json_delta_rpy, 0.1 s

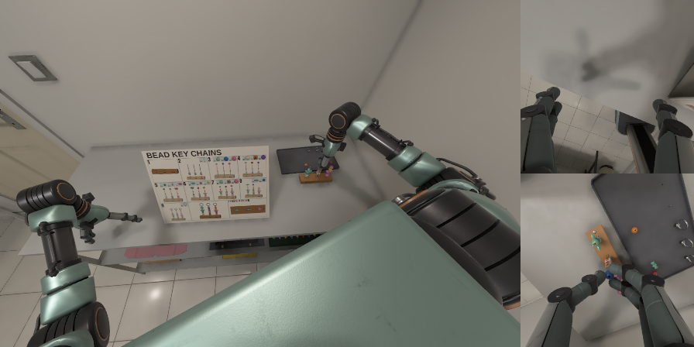R 411 -465 919, 0 0 -100, 69 -73 0, 3, tips 0 -11 145, 12 10 147, -12 9 147. L 522 340 876, 0 0 -100, 0 -100 0, 126, tips 0 75 145, 12 -74 147, -12 -74 147. Base. Camera 119 -33 1486, 52 -26 -81, -44 -90 0

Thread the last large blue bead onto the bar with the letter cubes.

{"right": {"position": {"x": -0.1, "y": -0.1, "z": -0.4}, "grip": 0.00}}
